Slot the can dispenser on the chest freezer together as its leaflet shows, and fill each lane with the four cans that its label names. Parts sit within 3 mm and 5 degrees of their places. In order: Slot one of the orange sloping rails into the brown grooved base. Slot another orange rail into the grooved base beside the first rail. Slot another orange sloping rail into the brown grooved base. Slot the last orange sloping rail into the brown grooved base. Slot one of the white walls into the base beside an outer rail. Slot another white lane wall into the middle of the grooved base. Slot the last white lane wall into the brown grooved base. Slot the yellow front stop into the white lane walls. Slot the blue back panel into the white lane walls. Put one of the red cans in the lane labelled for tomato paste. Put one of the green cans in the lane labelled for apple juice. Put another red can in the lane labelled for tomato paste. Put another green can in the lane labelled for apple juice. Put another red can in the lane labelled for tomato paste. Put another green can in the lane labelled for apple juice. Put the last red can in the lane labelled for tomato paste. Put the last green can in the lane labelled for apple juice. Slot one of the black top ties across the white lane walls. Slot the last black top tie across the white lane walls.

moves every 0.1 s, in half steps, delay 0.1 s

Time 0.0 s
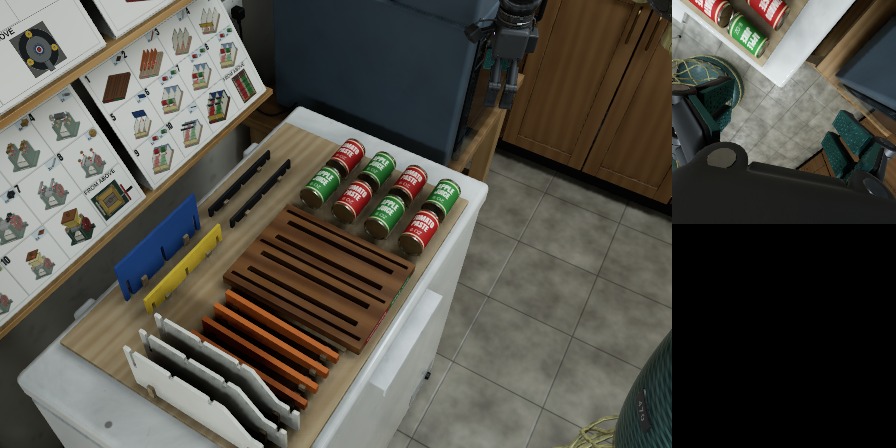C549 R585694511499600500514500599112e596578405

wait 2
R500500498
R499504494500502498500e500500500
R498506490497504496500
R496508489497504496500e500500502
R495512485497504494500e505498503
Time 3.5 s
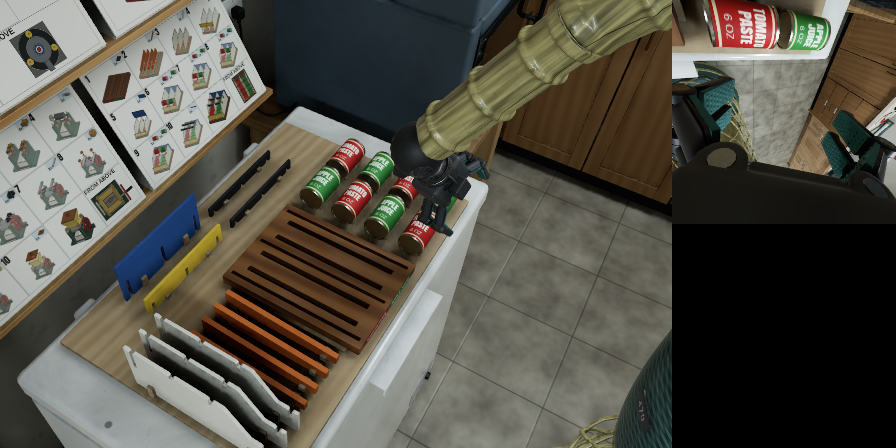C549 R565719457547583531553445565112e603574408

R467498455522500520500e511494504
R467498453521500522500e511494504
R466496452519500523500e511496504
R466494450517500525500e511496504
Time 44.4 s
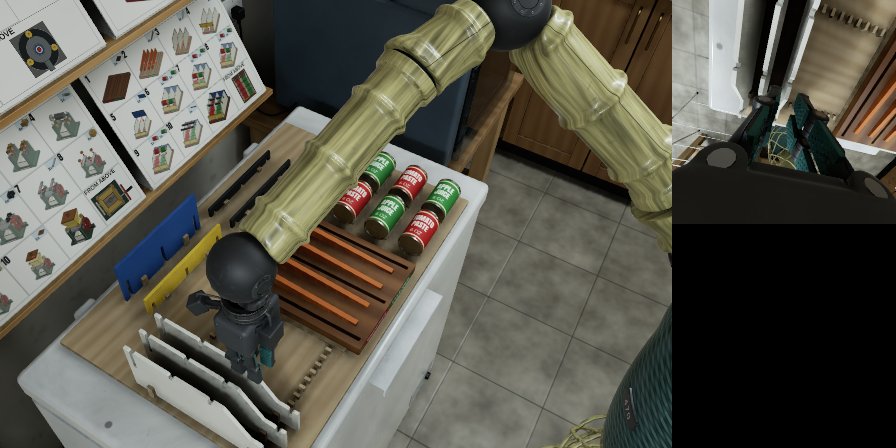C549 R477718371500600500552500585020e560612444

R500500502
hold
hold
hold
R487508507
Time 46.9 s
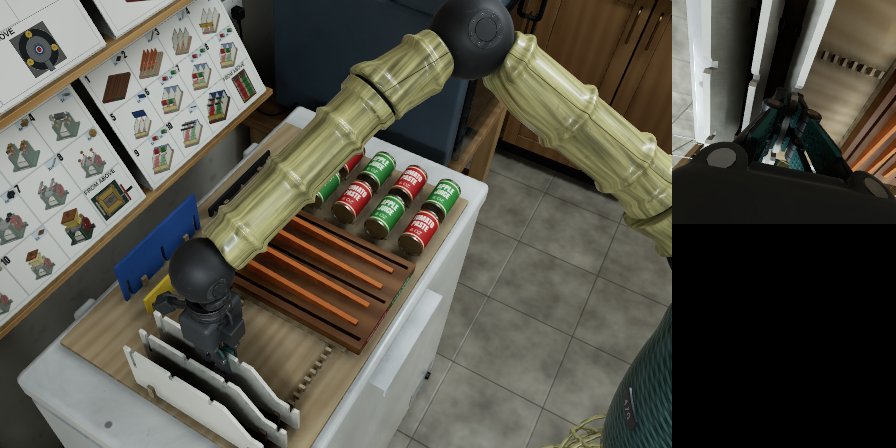C549 R462730380500600500552500585006e551624445

R504438501e519474504
R509444513e523474514
R518458529e527476525
R535476554e540478547
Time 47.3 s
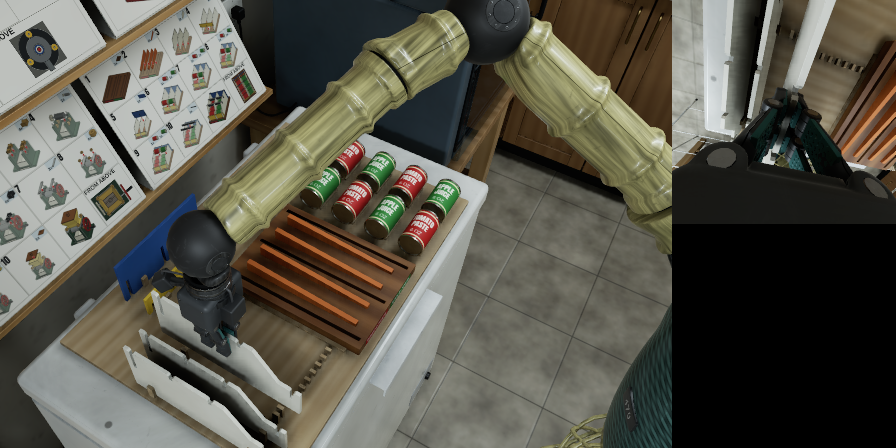C549 R463719382500600500552500585006e555619447

R547488576500500502500e549478566
R553496585e555480573
R556498587e557484573
R555498585502500500500e559488572
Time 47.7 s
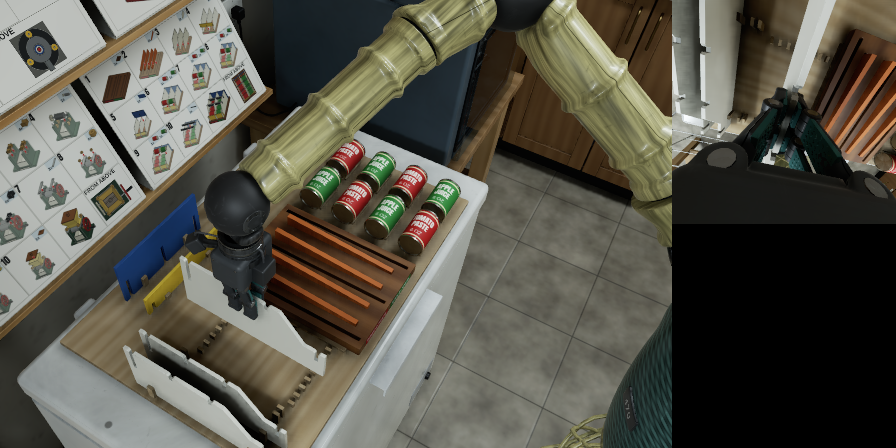C549 R474716399498600500552501585006e565614460

R556496587e560490570
R556496589502500500500e562494569
R556496587e564498567
R554498587502500500500e567500564
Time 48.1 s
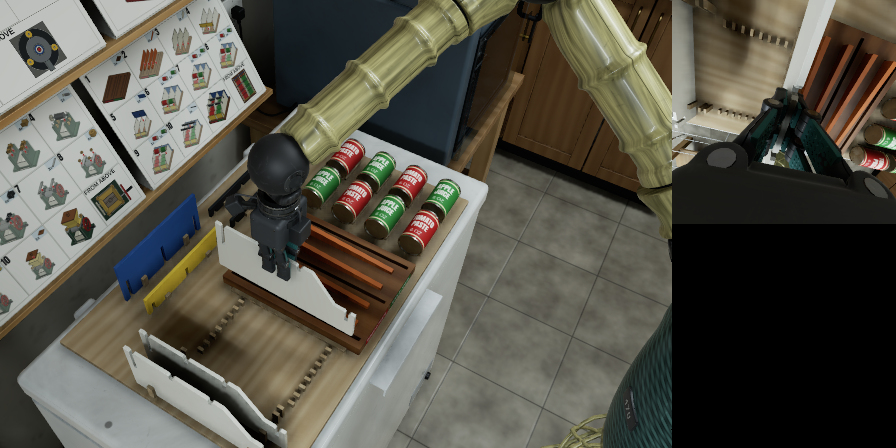C549 R486716418497600501552501585006e579612475

R554498587e569502564
R556496587e571506564
R556496587502500502500e575510563
R556498587e577514562
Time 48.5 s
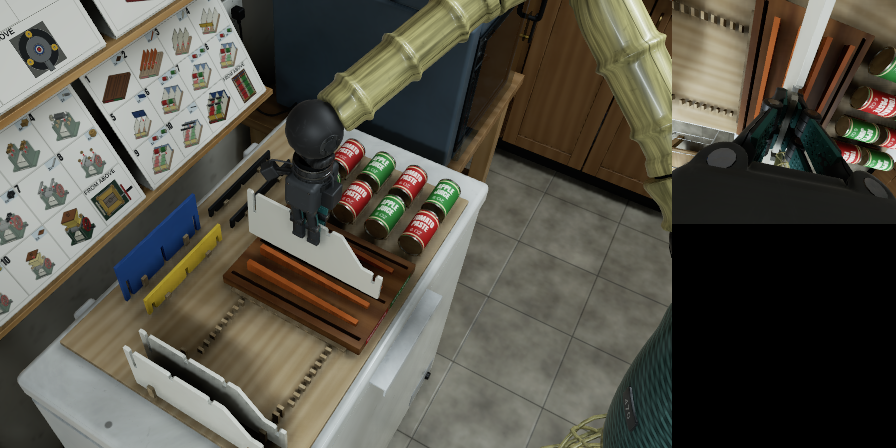C549 R496716435497600501552501585006e594613490

R553498585e576518559
R548500578e567520550
R542508567e559520544
R530524547e534520530
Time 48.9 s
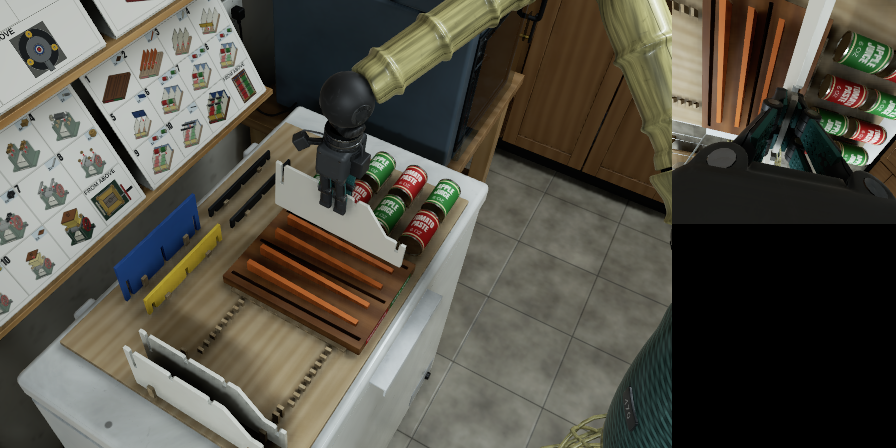C549 R509716455496600501552501585006e611617503

R517540527
R506538511
R503526504
R502512500500500502500
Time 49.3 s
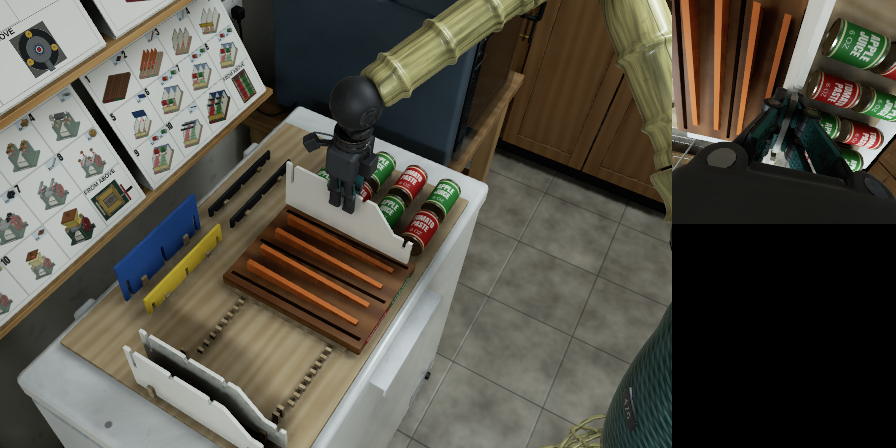C549 R512723460496600502552500585006e615621508

hold
hold
hold
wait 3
R499498496
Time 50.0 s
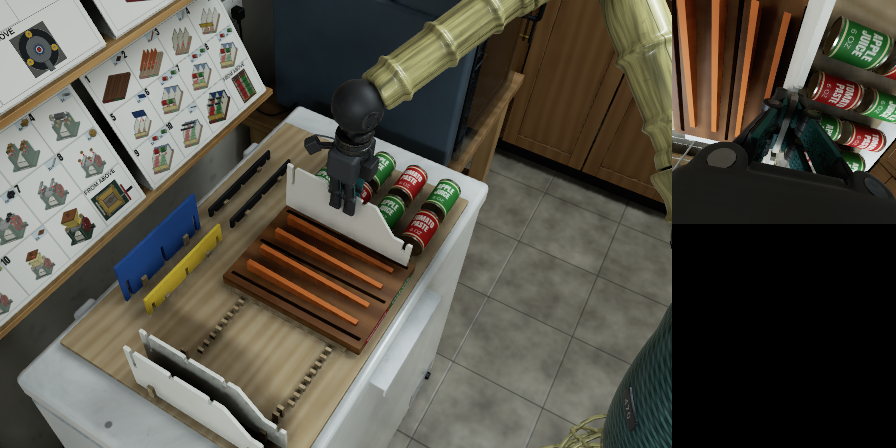C549 R512725461496600502552501585006e615621508

hold
hold
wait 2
R502502498
R502506498502500500500
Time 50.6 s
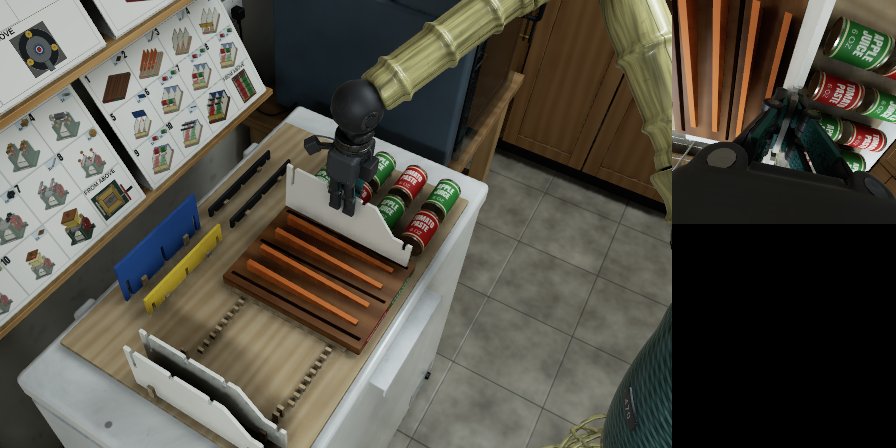C549 R512725460496600502552501585006e615621508

R502510498
R500510498
R500508498
R502506498
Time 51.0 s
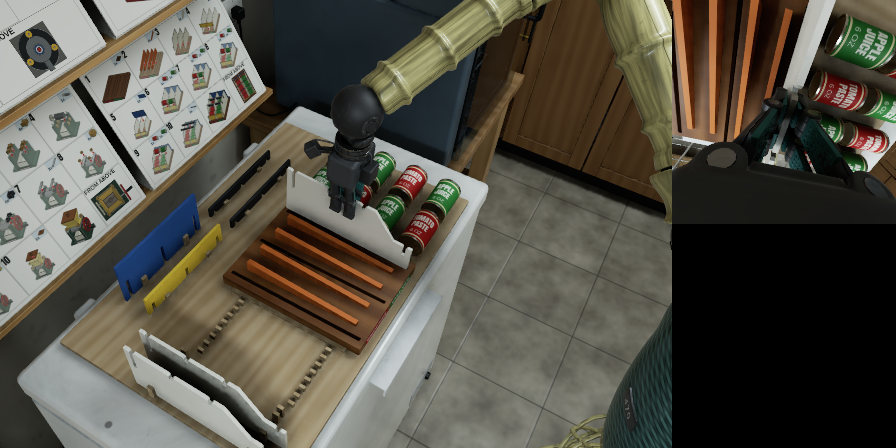C549 R512727460496600503552500585006e614621507

R504506497
R506506497
R504508497498502498500e497510505
R502508498497502494500e493512505
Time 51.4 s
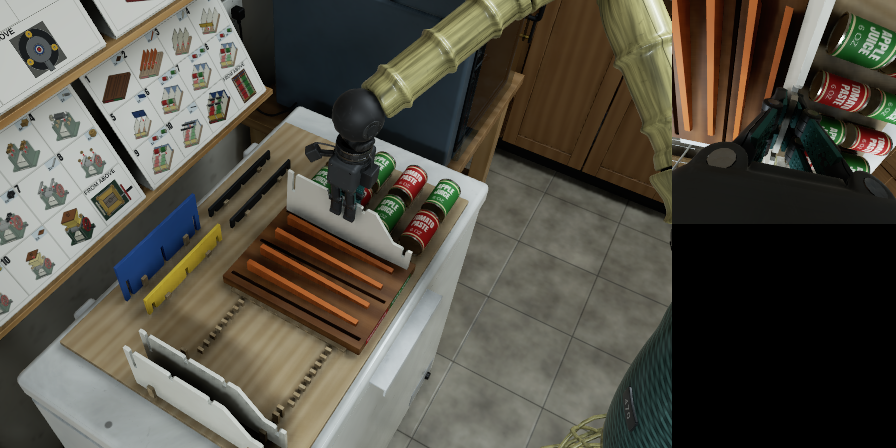C549 R513728460495600503552500585006e613621507

R502510498497500494500
R500510498497500494500
R500508500
R498508500497500496500
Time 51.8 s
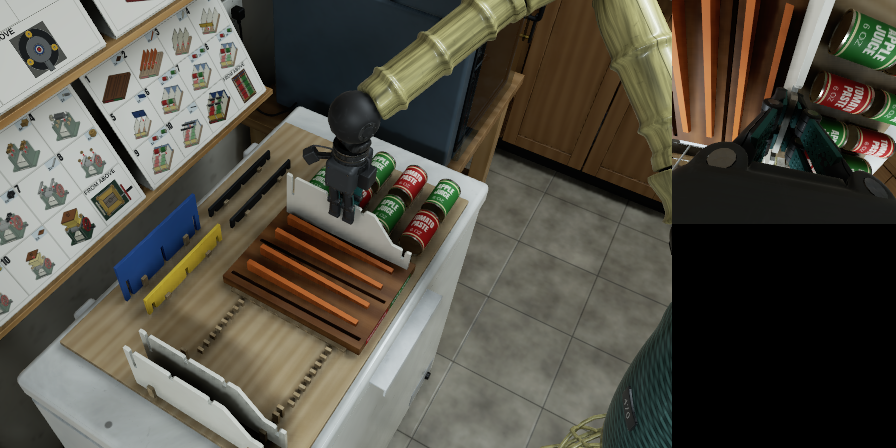C549 R512730460498600501552500585006e612623508

hold
hold
hold
R502502498502500500514
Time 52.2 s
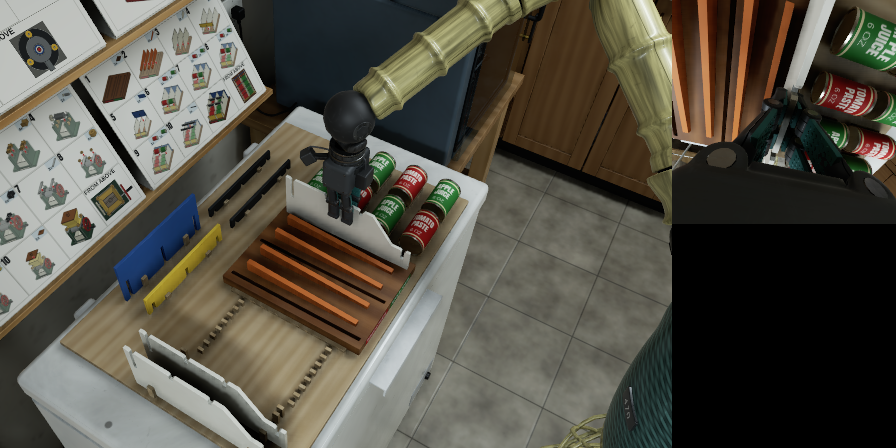C549 R512731460500600500552500585006e611624508

R502502498
hold
hold
hold
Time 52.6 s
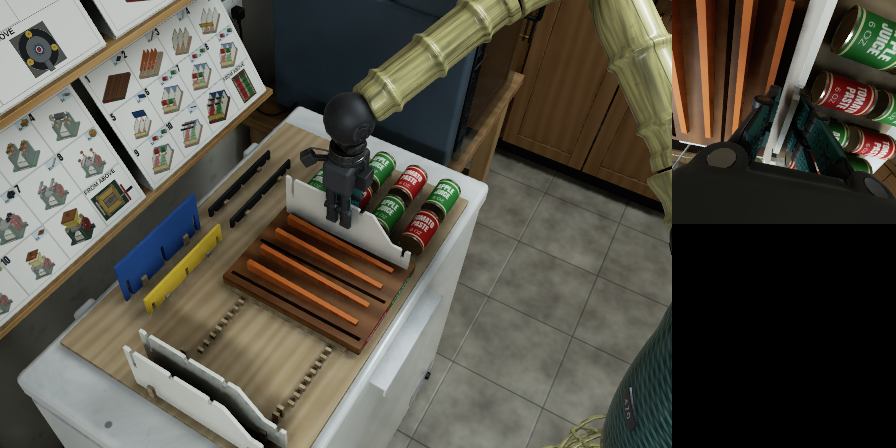C549 R512732460500600501552500585020e610624508

hold
R500478498
R500456498
R502440498e520488500
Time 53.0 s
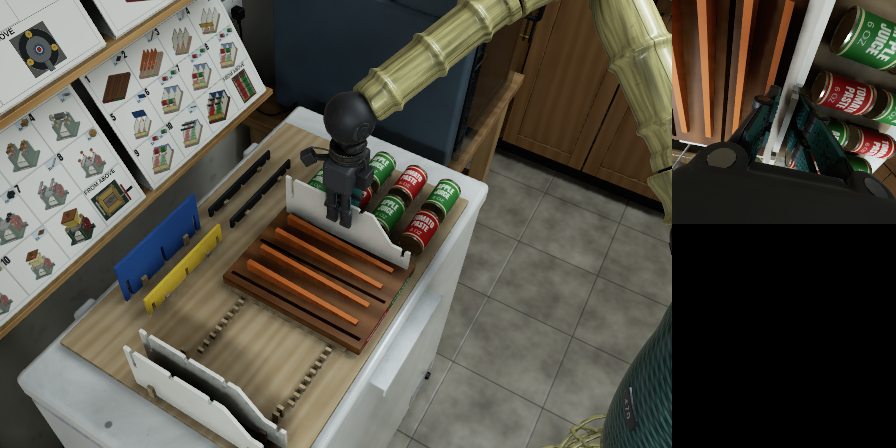C549 R512731460500600501552500585020e611623507

R500436498
R497442493
R492450479
R480470449e472478473
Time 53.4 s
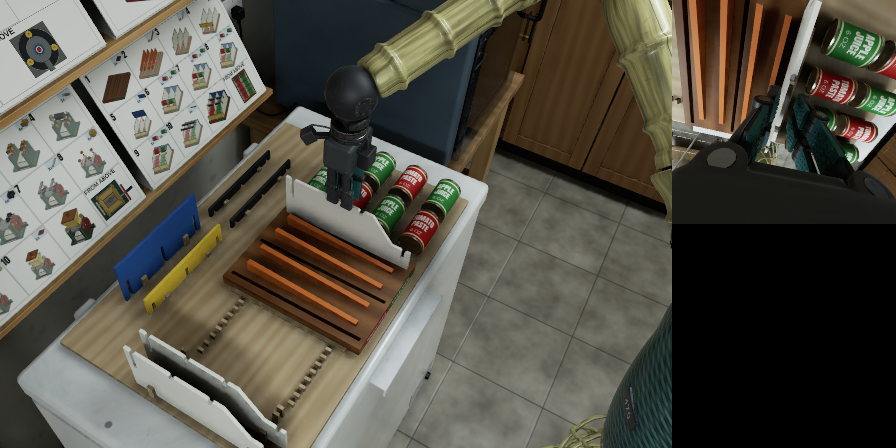C549 R512719460499600500552500585020e615619506

R469488423e447478459
R462502408e433476448
R459504402e430476442
R460504400e429480438
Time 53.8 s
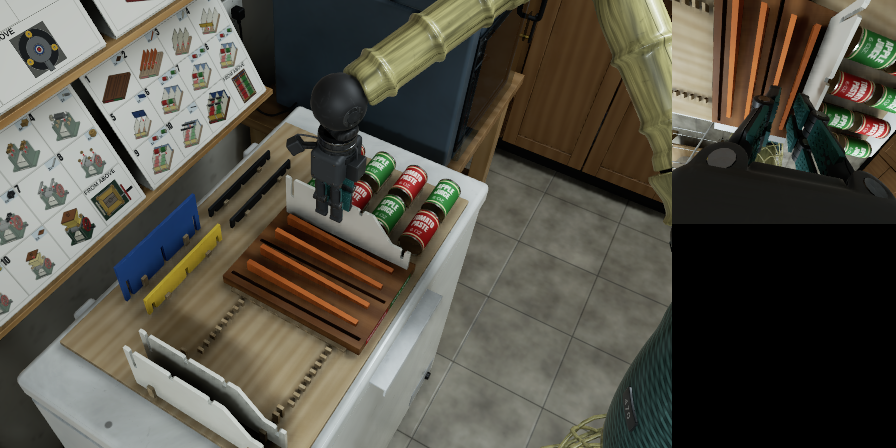C549 R506713445500600501552499585020e605614498

R460504400e433484438
R460504400e435488435
R460504400e436490435
R460504400e436492433
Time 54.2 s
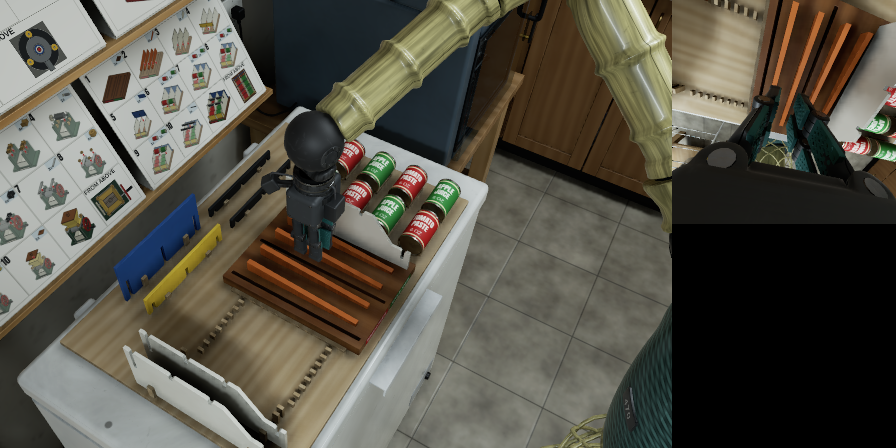C549 R498714426500600501552499585020e590610483

R460506400e438494431
R458506400e439498428
R459504402e444502429
R461504402e445506427
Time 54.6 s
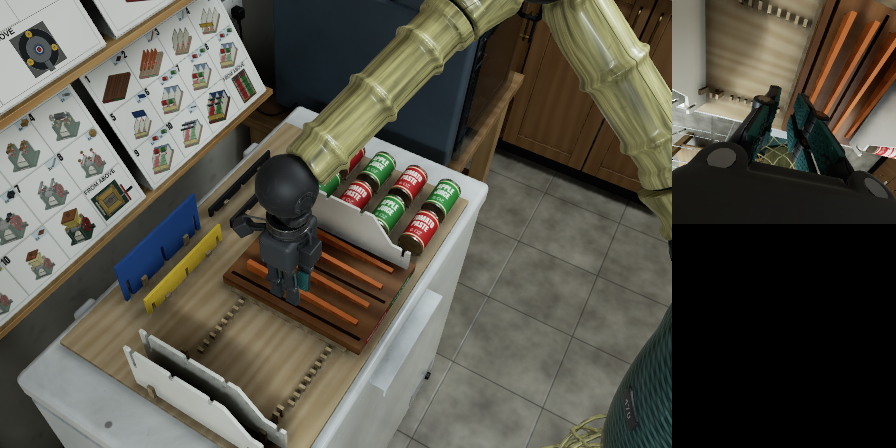C549 R488715402500600501552499585020e576609468

R461504402e449508426
R461504402e451510424
R461504404e453512426
R465504415e461514434
